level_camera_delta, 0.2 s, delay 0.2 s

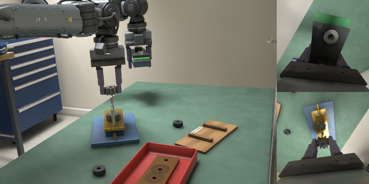R -96 248 866, 0 100 0, -99 0 -10, 39. L -10 237 1138, 0 100 0, 99 0 10, 60. Base. Camera 1237, -2 29 96, 100 6 0

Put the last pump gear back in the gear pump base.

R501540499500501500490 L501498500500500500490 B500500500
